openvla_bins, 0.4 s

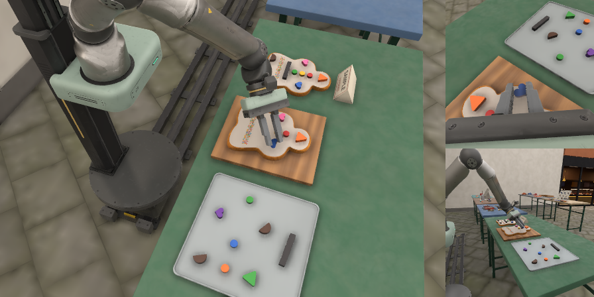R 132 -24 879, 27 95 17, -93 30 -22, 20. Camera 783, 1 -57 -82

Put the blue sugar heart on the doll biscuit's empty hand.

130 134 147 128 128 128 35
